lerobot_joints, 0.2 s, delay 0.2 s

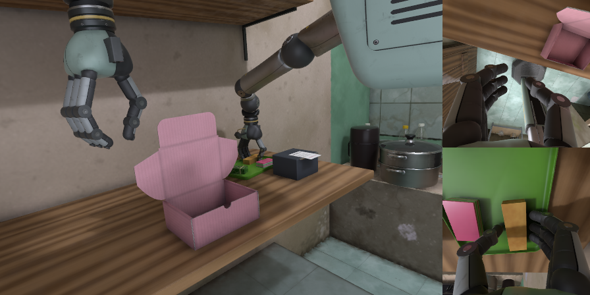R joints 78 24 -130 18 -58 35 102, 665 -480 23, 4 -3 -100, 100 -3 4, 46, tips 0 -33 145, 23 31 146, 0 31 146, -23 31 146. L joints 131 46 -124 128 -72 20 -103, 428 229 277, 0 0 -100, 0 -100 0, 30, tips 0 25 145, 23 -23 147, 0 -23 147, -23 -23 147. Torso joints 825. Base. Camera 30 426 332, 65 -73 -22, -76 -65 -9
{"right_j1.pos": 78.1, "right_j2.pos": 24.1, "right_j3.pos": -130.1, "right_j4.pos": 18.3, "right_j5.pos": -57.6, "right_j6.pos": 35.0, "right_j7.pos": 101.6, "right_grip.pos": 37, "right_thumb_x.pos": 0.0, "right_thumb_y.pos": -33.1, "right_thumb_z.pos": 144.7, "right_index_x.pos": 23.0, "right_index_y.pos": 31.1, "right_index_z.pos": 146.3, "right_middle_x.pos": 0.0, "right_middle_y.pos": 31.1, "right_middle_z.pos": 146.3, "right_ring_x.pos": -23.0, "right_ring_y.pos": 31.1, "right_ring_z.pos": 146.3, "left_j1.pos": 130.9, "left_j2.pos": 46.2, "left_j3.pos": -123.5, "left_j4.pos": 127.9, "left_j5.pos": -71.6, "left_j6.pos": 20.0, "left_j7.pos": -103.2, "left_grip.pos": 24, "left_thumb_x.pos": 0.0, "left_thumb_y.pos": 24.9, "left_thumb_z.pos": 144.8, "left_index_x.pos": 23.0, "left_index_y.pos": -23.0, "left_index_z.pos": 146.6, "left_middle_x.pos": 0.0, "left_middle_y.pos": -23.0, "left_middle_z.pos": 146.6, "left_ring_x.pos": -23.0, "left_ring_y.pos": -23.0, "left_ring_z.pos": 146.6, "t1.pos": 824.8, "forward.pos": 0.0, "left.pos": 0.0, "turn_left.pos": 0.0}

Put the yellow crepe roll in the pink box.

{"right_j1.pos": 77.7, "right_j2.pos": 23.7, "right_j3.pos": -131.4, "right_j4.pos": 17.7, "right_j5.pos": -56.5, "right_j6.pos": 36.1, "right_j7.pos": 102.5, "right_grip.pos": 35, "right_thumb_x.pos": 0.0, "right_thumb_y.pos": -30.7, "right_thumb_z.pos": 144.5, "right_index_x.pos": 23.0, "right_index_y.pos": 29.1, "right_index_z.pos": 146.3, "right_middle_x.pos": 0.0, "right_middle_y.pos": 29.1, "right_middle_z.pos": 146.3, "right_ring_x.pos": -23.0, "right_ring_y.pos": 29.1, "right_ring_z.pos": 146.3, "left_j1.pos": 130.9, "left_j2.pos": 46.1, "left_j3.pos": -123.5, "left_j4.pos": 127.6, "left_j5.pos": -71.6, "left_j6.pos": 20.1, "left_j7.pos": -103.3, "left_grip.pos": 24, "left_thumb_x.pos": 0.0, "left_thumb_y.pos": 24.9, "left_thumb_z.pos": 144.7, "left_index_x.pos": 23.0, "left_index_y.pos": -22.4, "left_index_z.pos": 146.9, "left_middle_x.pos": 0.0, "left_middle_y.pos": -22.4, "left_middle_z.pos": 146.9, "left_ring_x.pos": -23.0, "left_ring_y.pos": -22.4, "left_ring_z.pos": 146.9, "t1.pos": 824.5, "forward.pos": -0.1, "left.pos": 0.0, "turn_left.pos": 0.0}
